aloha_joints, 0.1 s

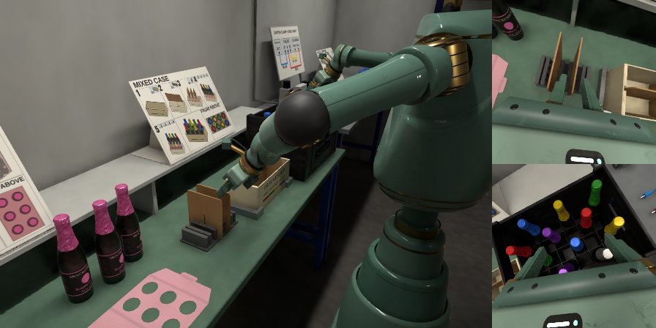R joints 47 69 -45 124 73 -98 -86, 485 -365 310, 58 -17 -79, -27 -96 0, 110. L joints 76 59 -109 110 35 -57 -79, 507 299 151, 64 0 -76, 0 -100 0, 29. Torso joints 402. Base. Camera 41 994 610, 45 -79 -41, -87 -50 1
[1.331, 1.031, -1.904, 1.915, 0.618, -0.992, -1.370, 0.26, 0.820, 1.197, -0.784, 2.171, 1.281, -1.717, -1.498, 1.00, 0.402, 0.000, 0.000, 0.000]

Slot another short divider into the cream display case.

[1.289, 0.971, -1.901, 1.802, 0.574, -0.924, -1.373, 0.26, 0.820, 1.198, -0.783, 2.172, 1.280, -1.716, -1.498, 1.00, 0.402, 0.000, 0.000, 0.000]
